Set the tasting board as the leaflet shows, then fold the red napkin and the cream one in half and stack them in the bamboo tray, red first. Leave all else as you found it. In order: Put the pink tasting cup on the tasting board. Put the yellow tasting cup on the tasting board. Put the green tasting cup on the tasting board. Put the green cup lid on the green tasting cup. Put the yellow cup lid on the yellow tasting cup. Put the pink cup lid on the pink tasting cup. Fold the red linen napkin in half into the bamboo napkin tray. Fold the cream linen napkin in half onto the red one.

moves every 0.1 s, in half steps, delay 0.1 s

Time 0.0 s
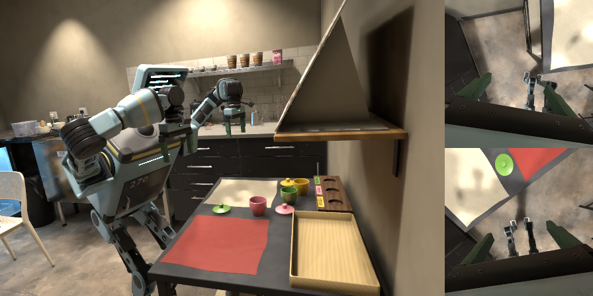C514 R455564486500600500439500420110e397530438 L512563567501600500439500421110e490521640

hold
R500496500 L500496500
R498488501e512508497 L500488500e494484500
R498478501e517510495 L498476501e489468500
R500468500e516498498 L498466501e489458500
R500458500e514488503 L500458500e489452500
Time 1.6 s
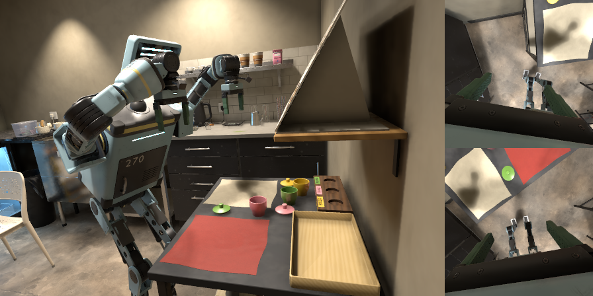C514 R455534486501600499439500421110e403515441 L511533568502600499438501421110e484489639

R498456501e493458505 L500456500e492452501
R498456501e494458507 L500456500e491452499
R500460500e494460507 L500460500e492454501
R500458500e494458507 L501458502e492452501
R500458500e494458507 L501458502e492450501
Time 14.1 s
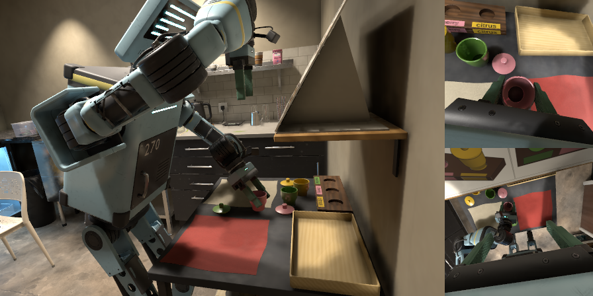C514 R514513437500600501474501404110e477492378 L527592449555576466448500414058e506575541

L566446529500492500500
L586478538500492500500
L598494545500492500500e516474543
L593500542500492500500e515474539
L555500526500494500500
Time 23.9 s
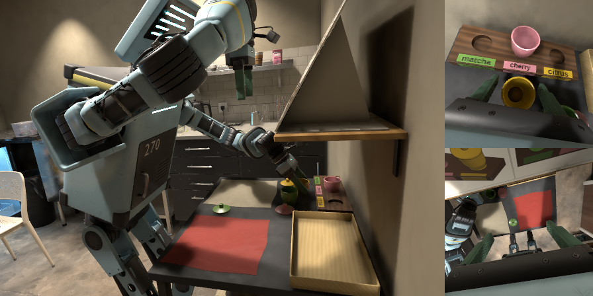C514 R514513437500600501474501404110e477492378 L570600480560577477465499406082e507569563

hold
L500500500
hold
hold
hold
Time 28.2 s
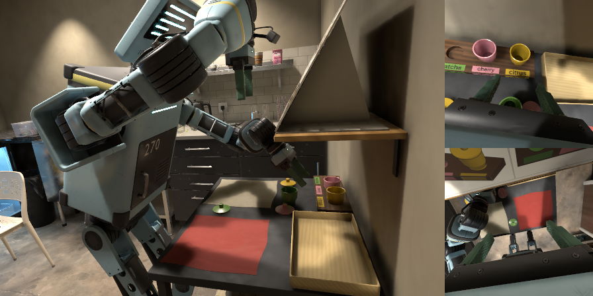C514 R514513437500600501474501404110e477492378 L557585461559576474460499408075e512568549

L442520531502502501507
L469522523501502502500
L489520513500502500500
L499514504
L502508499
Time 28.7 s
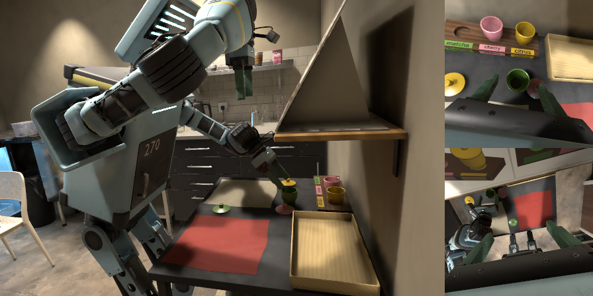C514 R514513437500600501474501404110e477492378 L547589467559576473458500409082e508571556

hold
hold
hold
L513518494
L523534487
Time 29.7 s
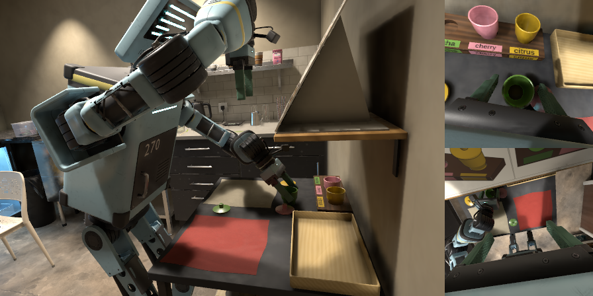C514 R514513437500600501474501404110e477492378 L554600464559577473458500409082e507573553

hold
L500500500
L500500500500500500466
hold
L500500500
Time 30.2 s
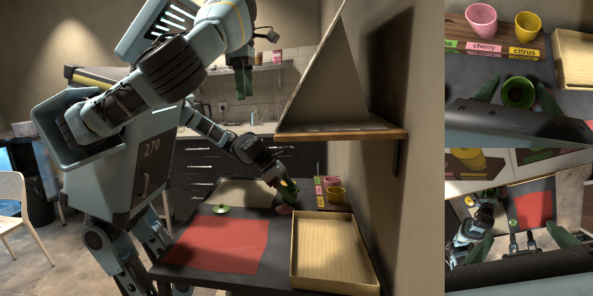C514 R514513437500600501474501404110e477492378 L555601463559577473458500409061e507574552

hold
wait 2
L501496502
L505476509e510484507
L516454520500498500500
L537462552500494500500
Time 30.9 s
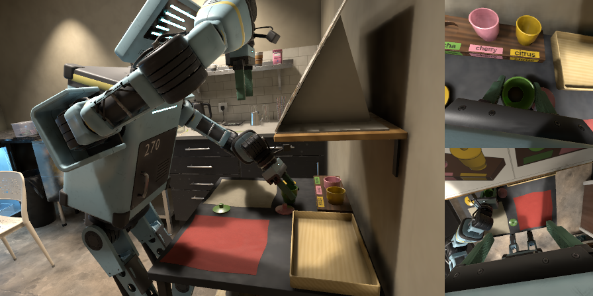C514 R514513437500600501474501404110e477492378 L556596465559576474459500409056e508571554

L554482580500490500500
L562492595500488500500
L565494596500490500500e495474564
L569494591500490500500e497470557
L575492583500490500500
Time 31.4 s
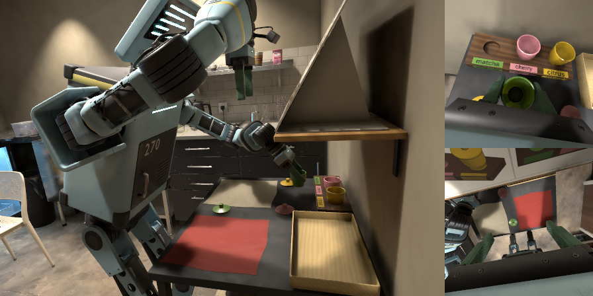C514 R514513437500600501474501404110e477492378 L573593489561577479467500405056e508565570

L589496564500490500500
L599496541
L596496510499496498500
L584498489
L564500482
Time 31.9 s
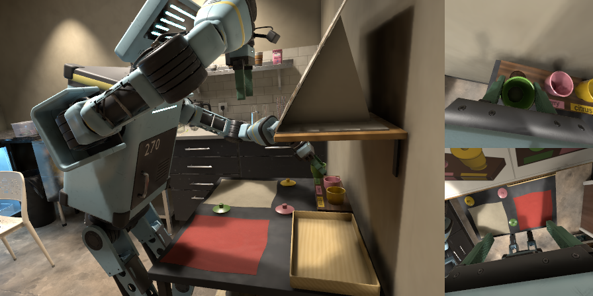C514 R515513437500600501474501404110e477492378 L597592498562577482473500404056e512560565

L542498486
L521502492
L505504496
hold
hold
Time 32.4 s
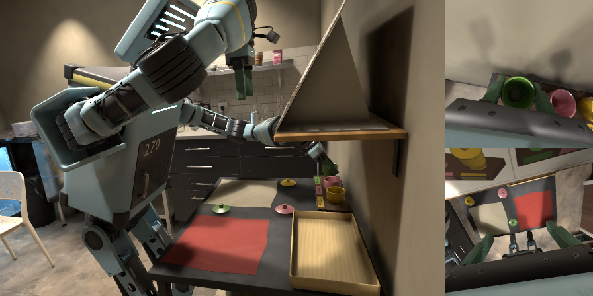C514 R514513437500600501474501404110e477492378 L602592496562576482473500404056e514559561

hold
L497514497
L496526495
L497530497
L500522500
L501512502
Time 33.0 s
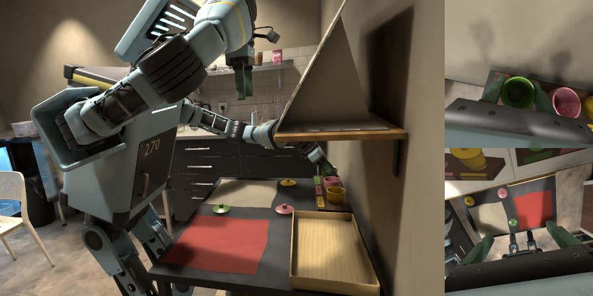C514 R514513437500600501474501404110e477492378 L602597495562576482473500404056e513562560

L500504500
hold
hold
L500502500501500502519
hold
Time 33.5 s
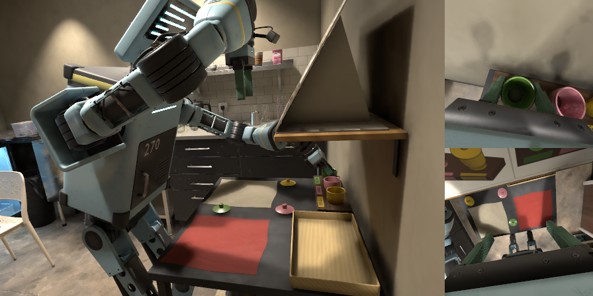C514 R514513437500600501474501404110e477492378 L602598495562577482473500404064e513562560

L500500500
hold
L490488503e502492514
L473468508
L449454512
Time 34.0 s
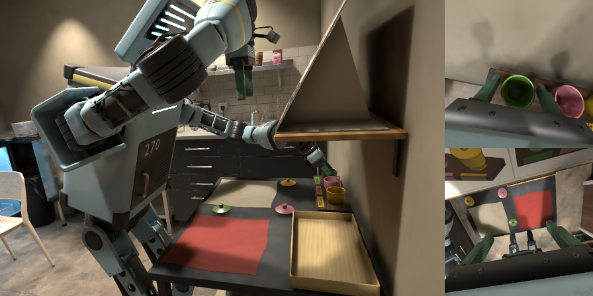C514 R515513437500600501474501404110e477493378 L599595496562577482473500404075e513560563

L420454510500498500500
L401468509500496500500
L391488506499494498500
L388500502499494498500e469514538
L388502500500494500500e473512530
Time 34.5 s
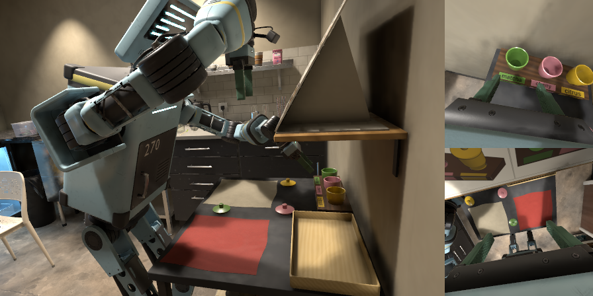C514 R514513437500600501474501404110e477492378 L574588498564576484476500403075e506563575

L388502502500494500500
L387504503502494499500
L385502499502494499500
L388502494500492500500
L390502485499490498500e487532477
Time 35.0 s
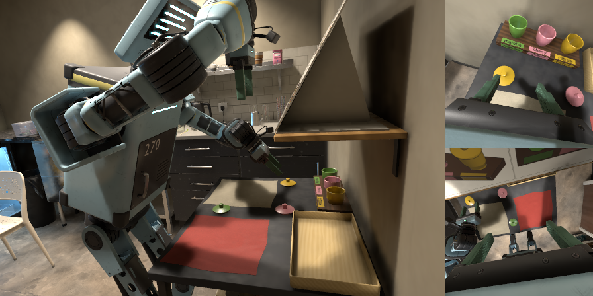C514 R514513437500600501474501404110e477492378 L544589498565575489482501402075e499569578

L392504477499490498500e493540454
L412502475499490498465e494540448
L445502480
L471500485502496499500
L478504488501496502500e518494476
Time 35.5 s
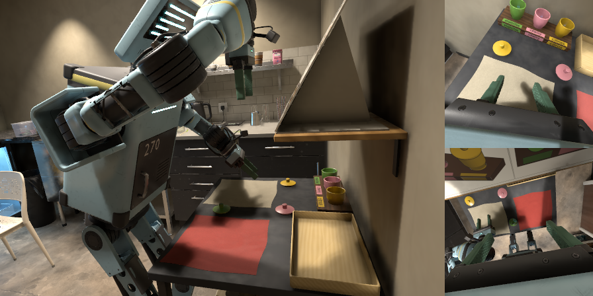C514 R514513437500600501474501404110e477492378 L524589493567574493489501401046e498577568

L480502487500496500500e536472481
L478500481e562440478
L476502482e583406470
L482502495501496502500e583394468
L483504499501494502500e559414465
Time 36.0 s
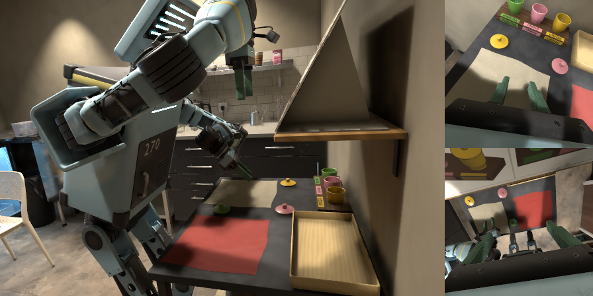C514 R514513437500600501474501404110e477492378 L519589489568573494491500400040e514559561

L479502493501494502500e543432455
L467500478500494500500e547416416
L458504468502490499500e546402377
L454502463501488498500e529408361
L447502453501486498500e505424347
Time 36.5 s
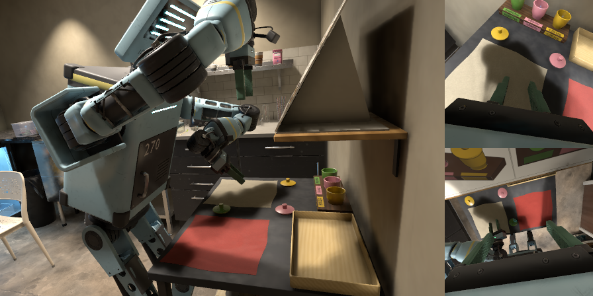C514 R515513437500600501474501404110e477492378 L510590483570571499499500400040e525537536

L439502438501484498500e482440333
L434502429501482498500e461456341
L437502432501482496500e452474366
L451500443499486496500e453484401
L463504458499490498500e465494435
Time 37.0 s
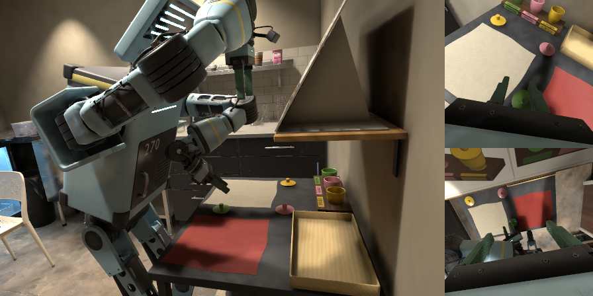C514 R514513437500600501474501404110e477492378 L494591466572568510513501401040e516526498

L478502475500494500500e480496464
L490504488
L498506499
hold
hold
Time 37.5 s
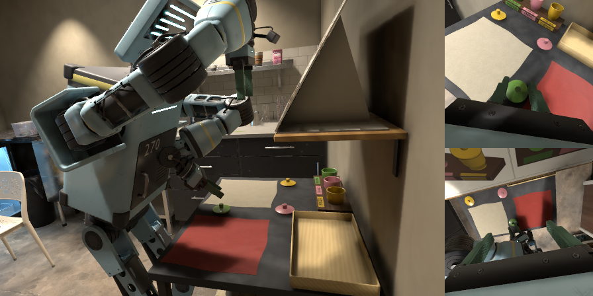C514 R514513437500600501474501404110e477492378 L491591463572568512516501401040e513526494

hold
L503516497
L505532495498500501500
L505538495
L503534497
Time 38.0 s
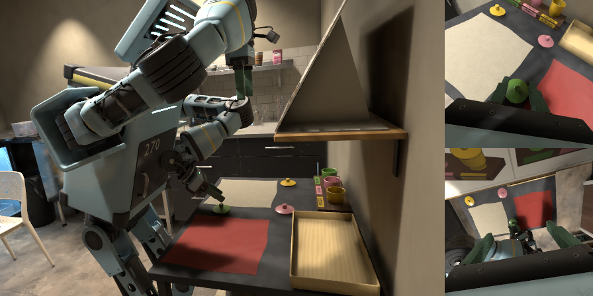C514 R514513437500600501474501404110e477492378 L492597462572569512516500401040e513529493

L501528498
L500522500
L500512500
hold
hold
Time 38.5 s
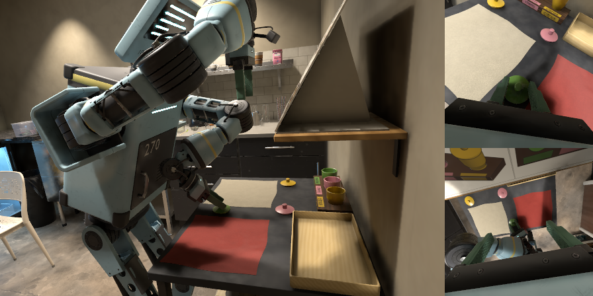C514 R514513437500600501474501404110e477492378 L492601462572569511516500401040e512532493

L498500501500500500467
hold
hold
hold
hold
hold
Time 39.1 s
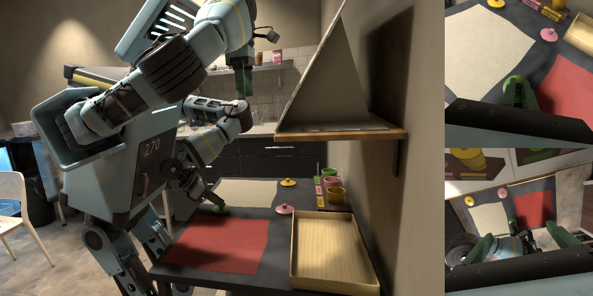C514 R514513437500600501474501404110e477492378 L492601462572569511516500401014e512532493

L500496500e499492496
L502472499e502478499
L504442499e508464506
L514418504e514430513
L530412512500502500500e514388519
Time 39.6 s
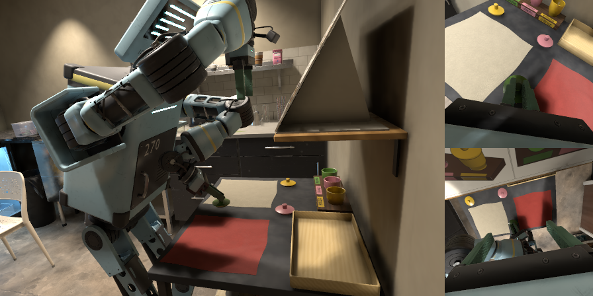C514 R514513437500600501474501404110e477492378 L493591462572569511516500401014e514523494

L563436524500508500500e522384548
L589470535500512500500e533418580
L603490542500512500500e535450596
L605498541500514500500e537474610
L605500539500514500500
